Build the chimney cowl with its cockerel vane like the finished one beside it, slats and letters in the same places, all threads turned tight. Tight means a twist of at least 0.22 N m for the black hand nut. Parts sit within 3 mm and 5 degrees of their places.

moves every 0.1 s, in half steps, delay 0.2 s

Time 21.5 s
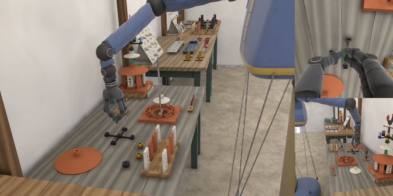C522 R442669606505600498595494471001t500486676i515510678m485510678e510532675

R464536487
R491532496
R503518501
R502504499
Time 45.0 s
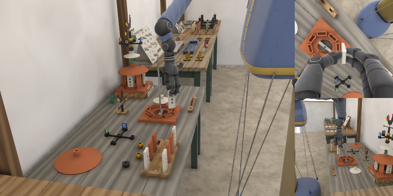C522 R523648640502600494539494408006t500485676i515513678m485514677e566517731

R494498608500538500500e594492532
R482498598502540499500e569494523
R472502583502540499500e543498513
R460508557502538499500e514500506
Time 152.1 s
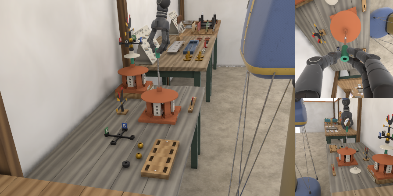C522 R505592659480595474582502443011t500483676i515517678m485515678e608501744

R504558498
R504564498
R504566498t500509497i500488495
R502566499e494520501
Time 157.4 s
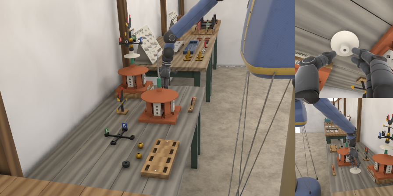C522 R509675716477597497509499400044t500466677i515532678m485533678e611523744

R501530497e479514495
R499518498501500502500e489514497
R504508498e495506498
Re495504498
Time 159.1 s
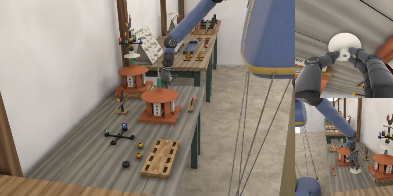C522 R509683716477597497508499400023t500477677i515523679m485523679e607526743

Rt500514494i500488496m500488496
hold
Rt500514495
hold
hold
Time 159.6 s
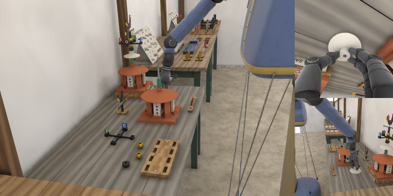C522 R509683716477597497508499400020t500478676i515521677m485521678e607526743

R501482497
R502462495503502501500
R501432488502512499500
R501406481500522500500
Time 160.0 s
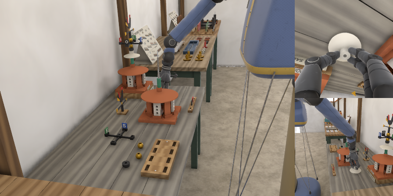C522 R509681716477597497508499400020t500479676i515521678m485521678e607526743

R498390474500528500500
R498388467500530500500
R496386463499528498500e514470504
R496386463499528498500e508472502
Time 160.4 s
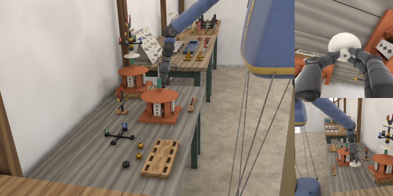C522 R509662712477597502492500400020t500479676i515521678m485521678e614520745

R496388462499528498500e501474502
R496388459499526498500e496474502
R496386459499526498500
R496386459499526498500
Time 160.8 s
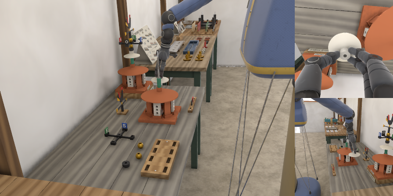C522 R508639705477597506472499404020t500479676i515522678m485521678e617514745

R498386458499526498500
R497388456499526498500
R496388454501526497500
R496392454501526497500e459466495
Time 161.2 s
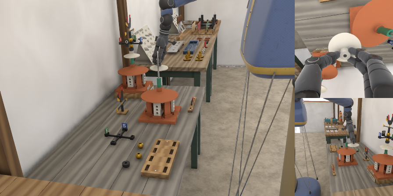C522 R508617697479597509455498411020t500479676i515522678m485521678e615510745

R497414461501522497500e460468494
R498438470499516498500e472470494
R500454475499512498500e479470495
R499452478500510500500e480454492
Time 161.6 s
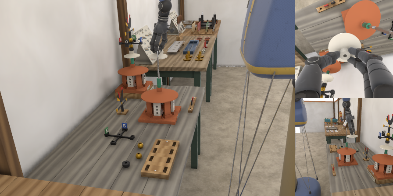C522 R508598690481597512441499419020t500479676i515522678m485521678e608503744

R500454475502512499500e477442492
R499448469500514500500e476440488
R498444462500516500500e472434485
R499444460500518500500e467434481
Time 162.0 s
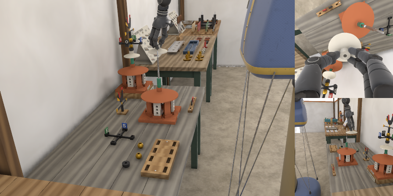C522 R507589685482597514434499425020t500479676i515521678m485521678e602494743

R499446446499522498500e454422472
R498450424499530498500e432400457
R495464410500534500500e416396445
R496490407500536500500e409412439
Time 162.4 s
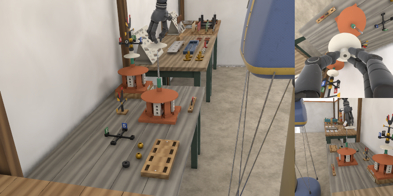C522 R507577673485598516422498438020t500479676i515521678m485521678e590472735

R497510427499530498500e425448452
R502522456499520498500
R504518482498510501500
R504508495498504501500
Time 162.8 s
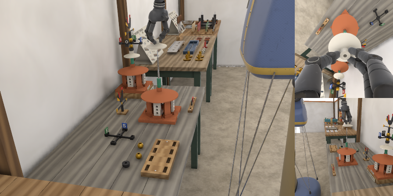C522 R506578659489597519411499455020t500479676i515522678m485521678e575459725

hold
hold
hold
hold
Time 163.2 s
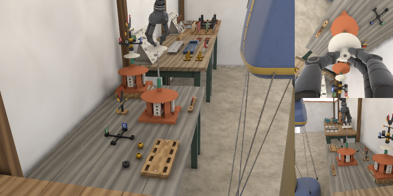C522 R506580659489598519409498458020t500479676i515521678m485521678e572459724

hold
R503500496498500501500
R504504495496500500500
R505508497496500500500
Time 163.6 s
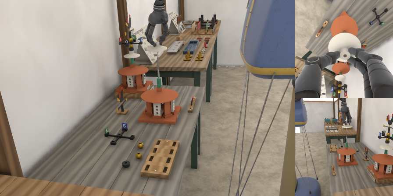C522 R506580658490598519410499457020t500479676i515521678m485521678e571459724

R504508498496500500500
R503506496
R502506495
R502506495
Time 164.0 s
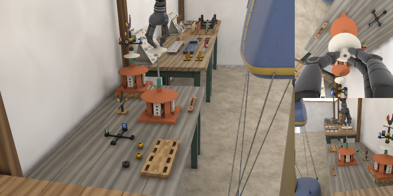C522 R507583658490598516409497458020t500479676i515521678m485521678e573462726

R503504496
R503502496
R503502496
R501500497
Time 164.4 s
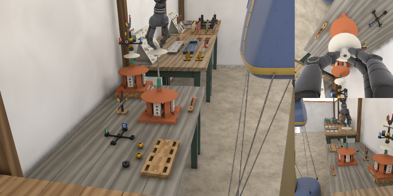C522 R507584658490598516409497458020t500479676i515521678m485521678e573463726

hold
hold
hold
R503506496
R504516498
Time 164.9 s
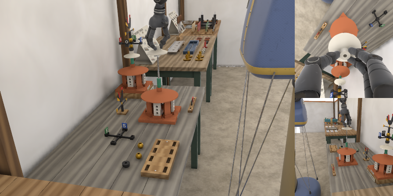C522 R506585658490598516409497458020t500479676i515521678m485521678e572464726

R504524498e496512502
R503528496
R500528496
R503530496
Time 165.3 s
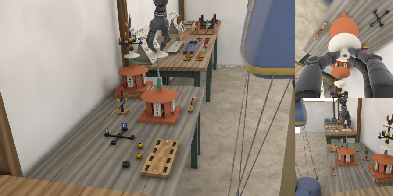C522 R507591658490598516409497458020t500479676i515521678m485521678e570465726

R504538498504500503500
R504550498506500503500
R503558496506500503500e468530492
R502564495507500505500e461534487
